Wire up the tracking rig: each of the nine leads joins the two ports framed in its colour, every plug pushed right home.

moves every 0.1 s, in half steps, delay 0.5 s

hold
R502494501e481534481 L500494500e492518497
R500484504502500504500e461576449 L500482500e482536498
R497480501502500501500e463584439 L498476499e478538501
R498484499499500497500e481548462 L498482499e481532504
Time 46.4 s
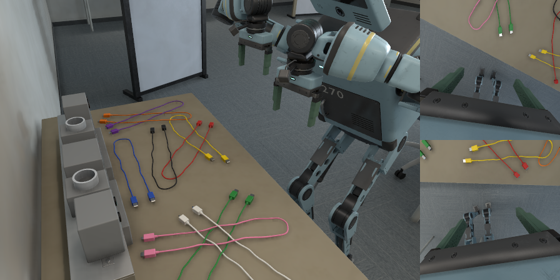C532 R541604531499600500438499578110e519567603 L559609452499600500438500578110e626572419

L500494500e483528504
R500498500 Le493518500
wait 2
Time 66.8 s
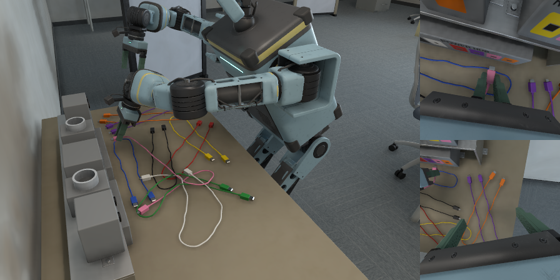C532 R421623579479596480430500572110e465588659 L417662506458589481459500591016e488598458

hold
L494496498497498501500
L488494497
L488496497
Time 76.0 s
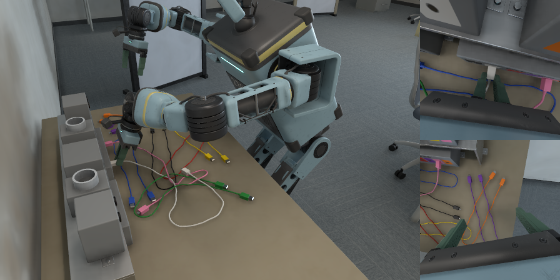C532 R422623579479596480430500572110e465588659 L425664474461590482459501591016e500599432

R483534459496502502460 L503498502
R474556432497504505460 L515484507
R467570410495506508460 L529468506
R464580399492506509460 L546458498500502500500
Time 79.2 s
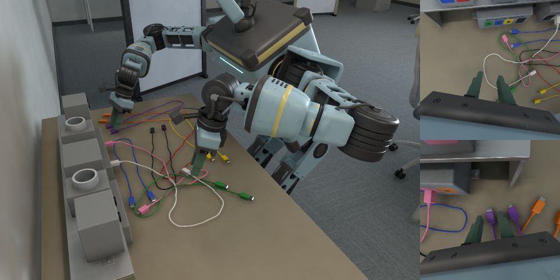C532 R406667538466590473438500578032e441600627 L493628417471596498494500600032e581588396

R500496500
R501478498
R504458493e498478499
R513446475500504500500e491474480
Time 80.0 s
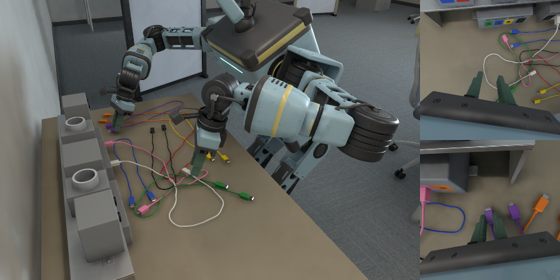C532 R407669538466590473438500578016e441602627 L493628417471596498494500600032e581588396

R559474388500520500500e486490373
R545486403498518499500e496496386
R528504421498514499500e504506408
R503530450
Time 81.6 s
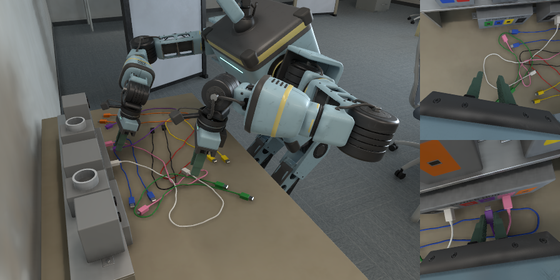C532 R420664497460590482459500591016e435602582 L493628417471596498494500600032e581588396

R480500494
R481498493e501494491
R478500491e501494491
R471500489
R468500487
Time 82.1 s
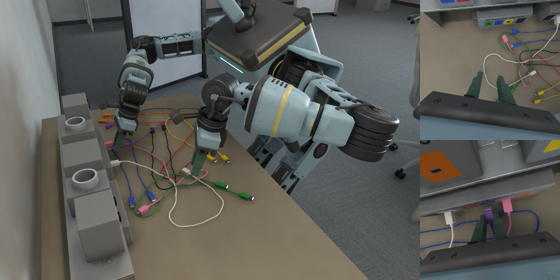C532 R418663496460590482459500591016e435602582 L493628417471596498494500600032e581588396

hold
R476500492
R488500497
R499500502
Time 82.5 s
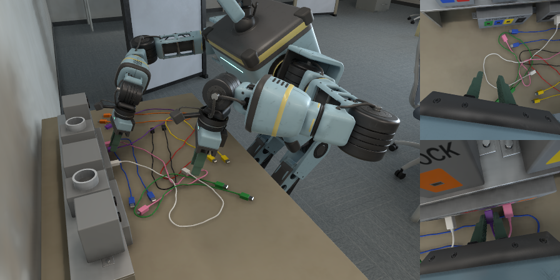C532 R416663495461591483459500591016e436601581 L493628417471596498494500600032e581588396

R501500503
hold
hold
hold
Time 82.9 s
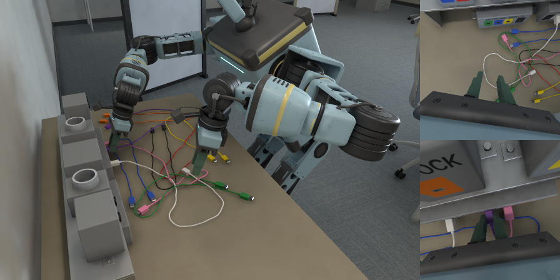C532 R415663495462591484459500591016e436602580 L493628417470596498494500600032e581588396

R500498500500502500516 L488506504502490501500
R503496502 L475514510505478503500
R515484507 L459524517506464506500
R525470516 L445532520507452507500
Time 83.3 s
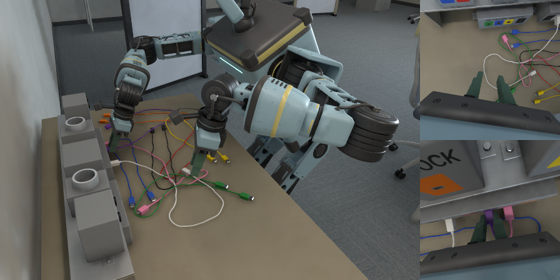C532 R415663495460590482459500591016e435602581 L493628417471596498493500600032e581588396

R530460531501498498500 L436536523509444508500
R526456549501494498500e493468548 L432538526508440510500
R514454580502490497500e495466579 L432538526507438511500
R504456606503488495500e501470612 L432538526504438512500
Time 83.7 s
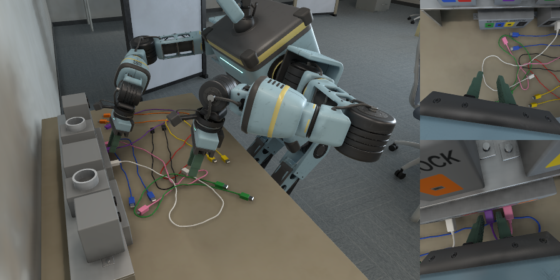C532 R415663495460590482460500592032e435602581 L490629418470595498486498599032e579588396

R500458620503486495500e511476630 L434536527504438512500
R498458624504484493500e522480634 L435538525503438514500
R498458624504484493500e534480630 L434540522501438513500
R498456624504486493500e545484628 L435538521500440512500
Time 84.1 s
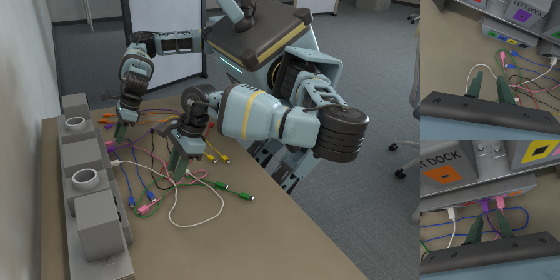C532 R421655502461590482458500591032e434597588 L477637423467594490449491585032e565588396

R497456625504486493500e555488622 L438536523499442513500e404516544
R497458625504484493500e562492615 L444534521497446512500e415516546
R498456624505484496500 L453530518496454510500e427518544
R498460619505486496500 L466534512498464506500e447522535
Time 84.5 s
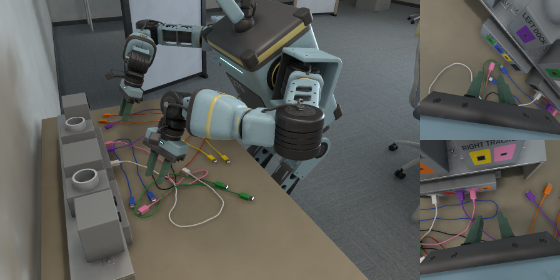C532 R421646526466592480449500586032e437591614 L462645428466591477417482553032e545589399

R499464603505488496500 L480530506498478506500
R498470582503490495500 L491524504498490503500
R499480558502494497500 L497514501
R498488537503496499500 L498504499
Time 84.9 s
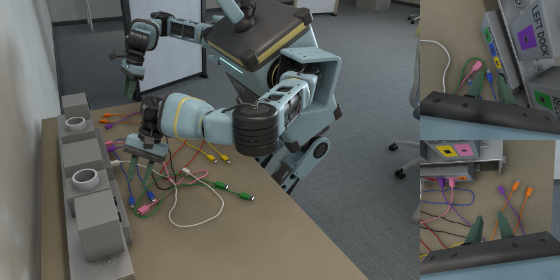C532 R421636553473594479440500580032e449589641 L449653433471588462404474515032e525592408

R499494516503498499500
R500498504
hold
hold
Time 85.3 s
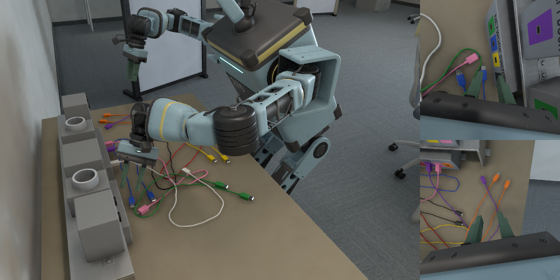C532 R421629575477595479432500574032e463590657 L444659435475586455404471497032e517597413

L500514507502498494491
L500530512501496487500
L498540511501496487500
L499540509502498489500
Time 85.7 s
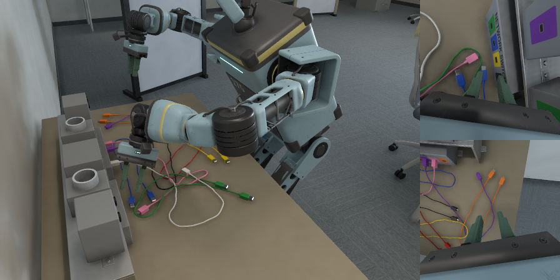C532 R421627580478596480431500572032e466590659 L444660435475586455404471497032e517597413

L501532506
L501524503
L500512500
Le496494502
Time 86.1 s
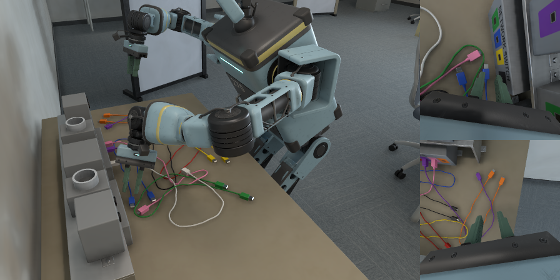C532 R421627580478596480431500572032e466590659 L443664436481588456403477495023e514598415

hold
L500502500500500500485
hold
hold
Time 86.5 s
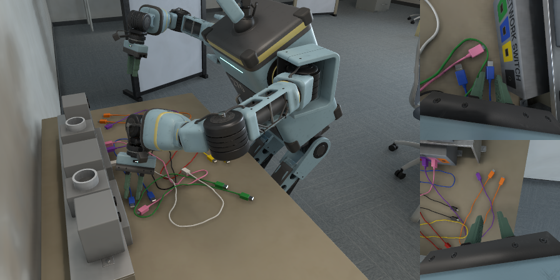C532 R421627580478596480431500572032e466590659 L443670437484588456402480494023e512602418

hold
hold
hold
L499482497
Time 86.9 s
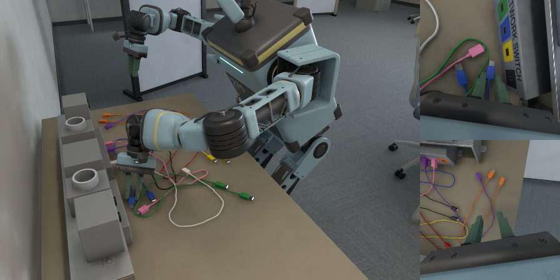C532 R421627580478596480431500572032e466590659 L443670437484588456402480494017e512602418

L500460496501504498500
L507448488500520496500
L520452484500536493500
L527464477500552493500
L531478473501562491500e568478453
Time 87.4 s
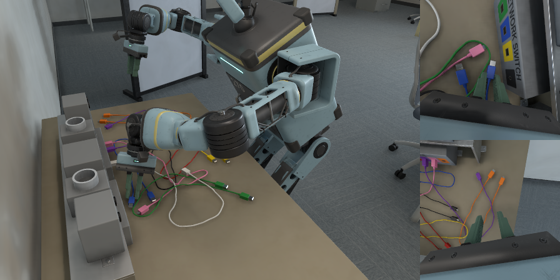C532 R421627580478596480431500572032e466590659 L444670437485588456402480494016e512601418

L534486472499566490500e570478457
L536486473497566489500e571480462
L536486473497566489500e573486466
L534486472496566491500e570488471
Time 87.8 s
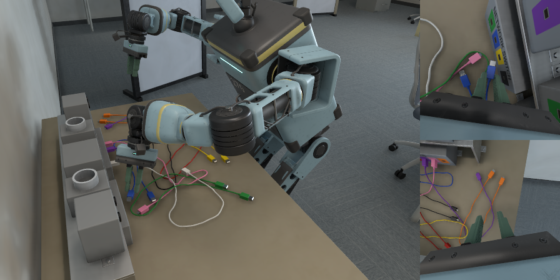C532 R421627580478596480431500572032e466590659 L445661435481589459402483508016e516596414

L534492472494566491500e571494474
L530496471493562493500e562500480
L507516474494544494500e532504490
L489540479498524496500e497514501
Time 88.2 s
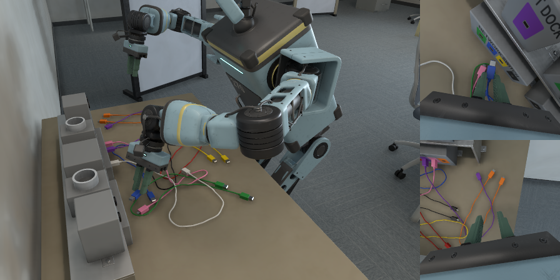C532 R421627580478596480431500572032e466590659 L453657429470591470416490553016e531592404

L481542488498510499500e486514503
L484532492
L490518494
L490506496
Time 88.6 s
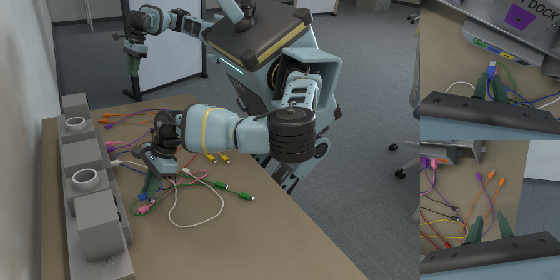C532 R421627580478596480431500572032e466590659 L460655423465592482450497586016e546591398

L494500498
hold
hold
L500500500
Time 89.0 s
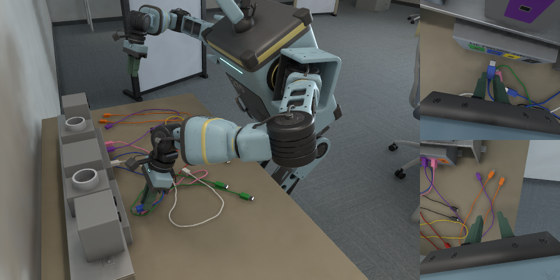C532 R421627580478596480431500572032e466590659 L457663420465592485460500592016e545593399

hold
hold
L493500496501500506500
L485500490504500509500
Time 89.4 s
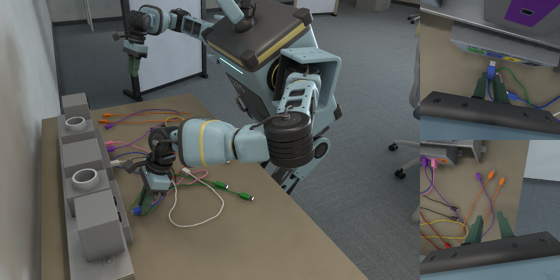C532 R421627580478596480431500572032e466590659 L456663419464592485460500592016e544594399

L483500489
L484500492501500503500
L483500494
L476500490
L470500488500500504500
L465500485
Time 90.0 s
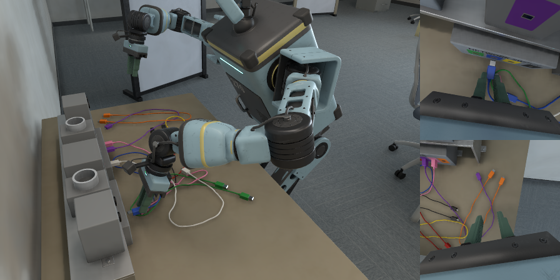C532 R421627580478596480431500572032e466590659 L454663419461591486460497591016e544594399

L460500482
L471504486
hold
hold
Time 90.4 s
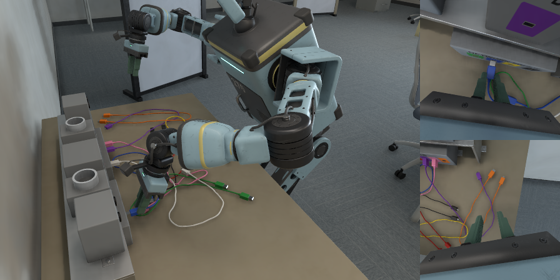C532 R422627580478595480431500572032e466590659 L453663418462592486459497591016e543595399

L492502497
L503502502
L507502504
hold
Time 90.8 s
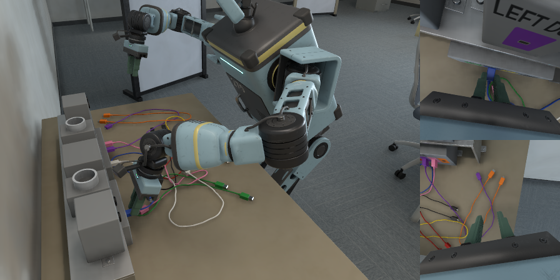C532 R421627580478595480431500572032e466590659 L450663416462591487459496591015e541595400

hold
R488510493499510502500 L505500503500500500516
R473526483498522503500 L507498504
R454544468497536505500 L516486505
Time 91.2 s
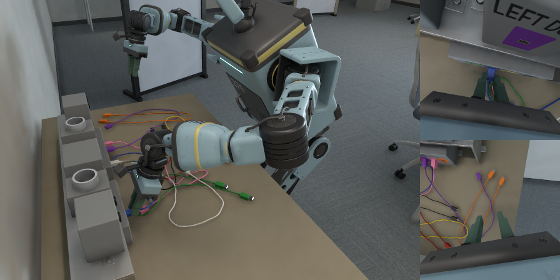C532 R421627580478596480431500572032e466590659 L450663416461591486460496591015e542595400

R433560456496550507500e452500453 L524474508e523482493
R422570448495558508500e441502439 L534466510501502498500
R420574447495562511500 L544458509501504498500
R425574450498560511500 L561448505500510496500
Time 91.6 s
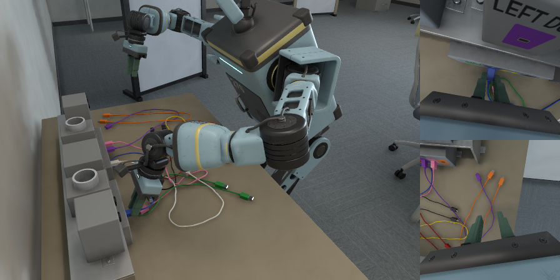C532 R420628579477595480433500574032e465590659 L450663417460591486460497591022e542595399

R432564455498554511500 L572436498500518493500
R445556463499544509500 L583430496502524489500
R459546474500534507500 L587426493502526489500
R476538485500520504500 L586428495499526490500
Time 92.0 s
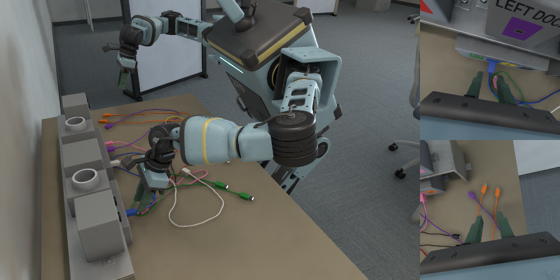C532 R407639571467594487462500592032e455591649 L455658418460591486460497592031e546592398

R490530494501510503500 L579434495499524490500
R496518500 L567444495499520490500
L553456495500516493500
L537470497499510494500
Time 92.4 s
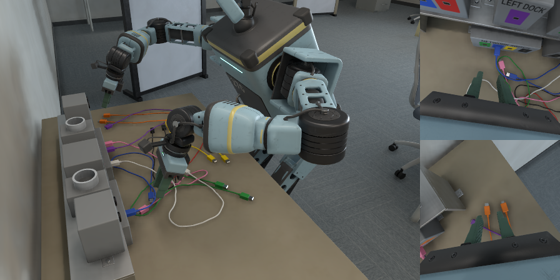C532 R393653562459591499497500600032e444596632 L468647419462592490469498595031e562589396

L523480498499506497500
L511492497499504497500
L503498499
hold
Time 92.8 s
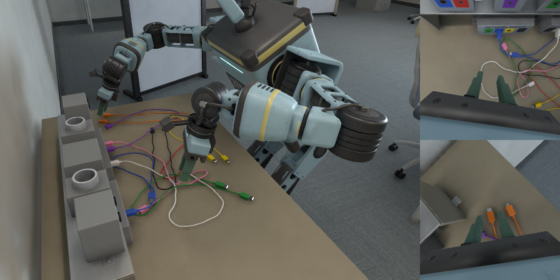C532 R389660559457590505511500599032e441599627 L487631417468595497488499599031e577588396

hold
R501516498500498500500e500498500
R504532498498496499500
R504538498498496499500
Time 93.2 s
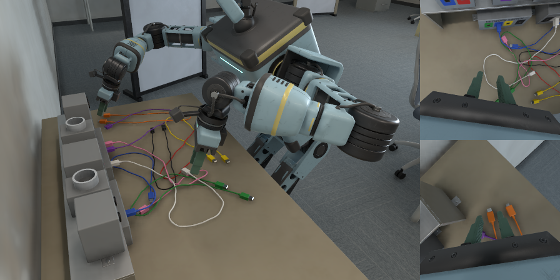C532 R389660559457590505511500599032e441599627 L493627417470595498493500600031e581588396

R503538499500496500500
R501530498
R500522500499500502476
hold
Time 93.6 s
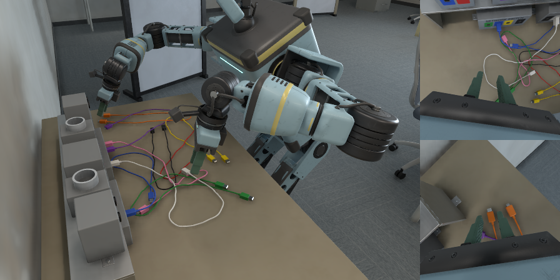C532 R389662559457590505510500599032e441599627 L493626417471596498494500600031e581588396

R502502501500500500500
R500500500
R500496500
R501480498
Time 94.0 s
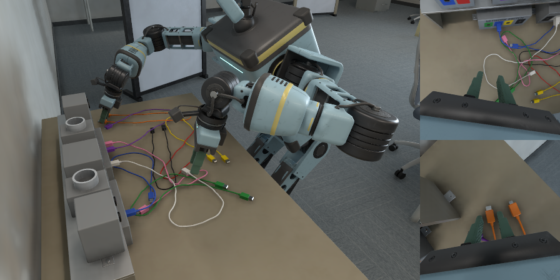C532 R389669559457590503508500600032e441602626 L493627417471596498494500600031e581588396

R502462497
R511450483500494500500
R523450467500488500500e495474492
R541458438500478500500e491476480
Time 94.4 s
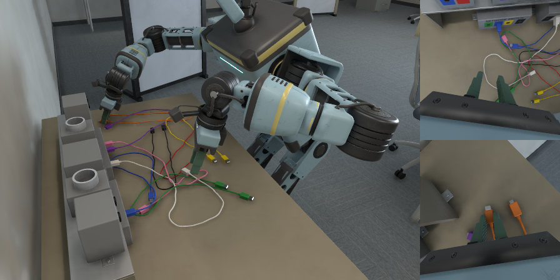C532 R389671559457590503508500600016e441602626 L493627417471596498494500600031e581588396

R559468414500470500500e486488463
R569474402500466500500e483494452
R571476398500466500500e482490446
R568476403500466500500e484488443 Le502496501
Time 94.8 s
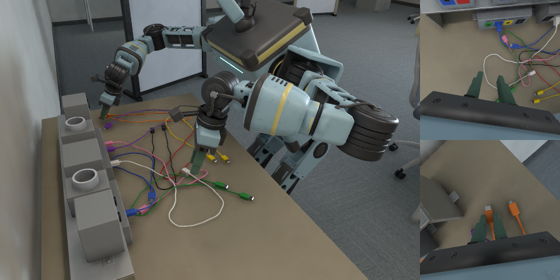C532 R390664557456590502506501600016e441600627 L493627417471596498494500600031e581588396

R564482410500468500500e487492442
R545496422498474499500e490498444
R524518439498482499500
R500538462500490500500
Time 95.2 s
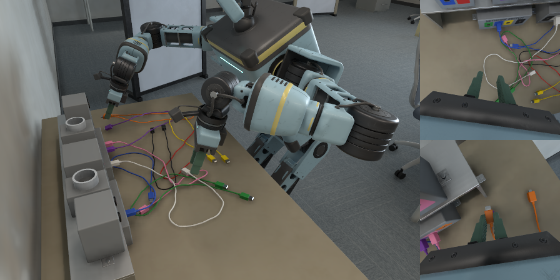C532 R400657544456590495489500599016e438597620 L493627417471596498493500600031e581588396

R483548482
R482542491
R488528497
R490514496
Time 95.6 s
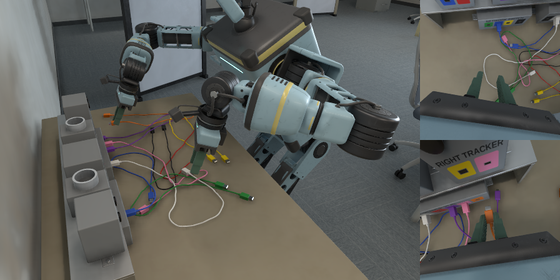C532 R414653522459590484464500593016e435595607 L493627417471596498494500600031e581587396

R490504496
hold
hold
hold
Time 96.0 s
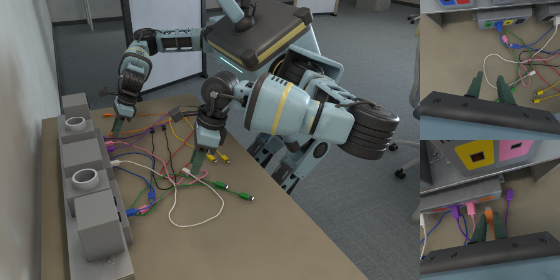C532 R413660516460590483460500592016e435600602 L493627417471596498494500600031e581587396

R490500494500498500500
R480502490
R480502490
R482500491
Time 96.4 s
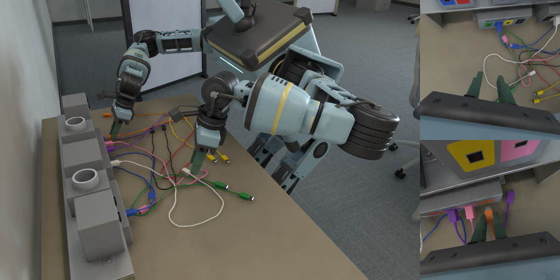C532 R411663515460590482460500592016e435601601 L493627417471596498494500600031e581587396

R479500492e499494487
R474500488
R468502487
R468502487
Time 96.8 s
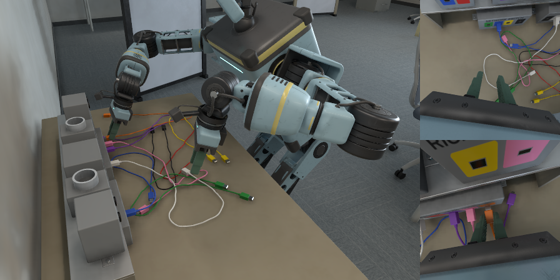C532 R409663514460590482459500591016e435601600 L493627417471596498494500600031e581587396

R468500487
R471500489
R481500493
R492500497
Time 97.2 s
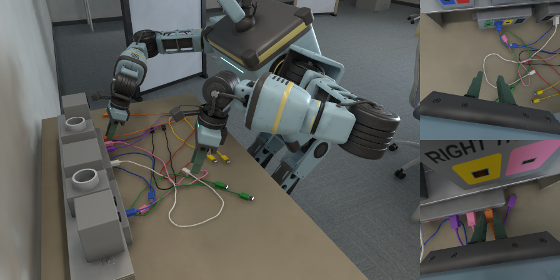C532 R408663514461591483459500591016e435600598 L493626417471596498494500600031e581587396

R494500498
hold
hold
R493500496498500503516
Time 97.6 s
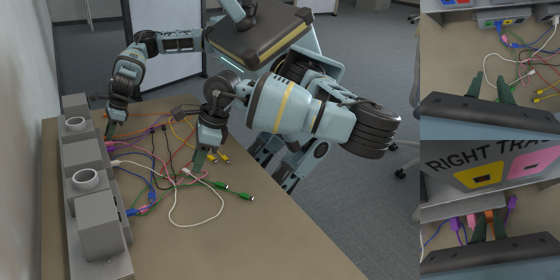C532 R407663513462591484459500591016e435601597 L493626417470595498494500600031e581587396

hold
hold
hold
R503496502
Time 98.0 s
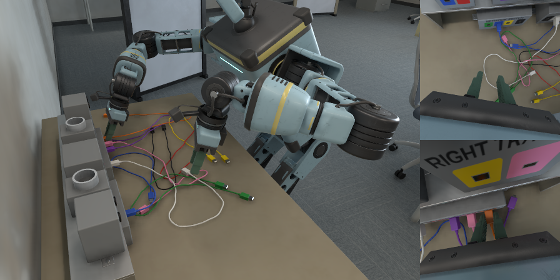C532 R407663513461590483459500591016e434601598 L493626417471596498493500600031e581587396

R514486509
R523474512500502500500
R522470521502514497500
R515474528503530492500e500480504
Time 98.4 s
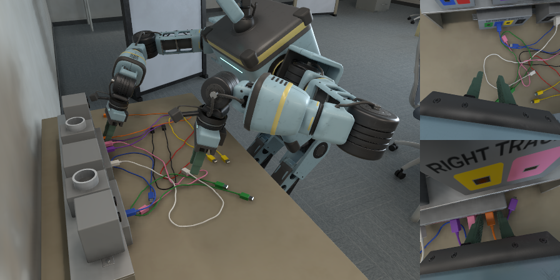C532 R406663513460590482459500591032e434601598 L492627417471596498493500600031e581587396

R496488528503544488500e499486494
R480504528502552485486e499500483
R476518523502548485500e499510483
R481520519502538489500
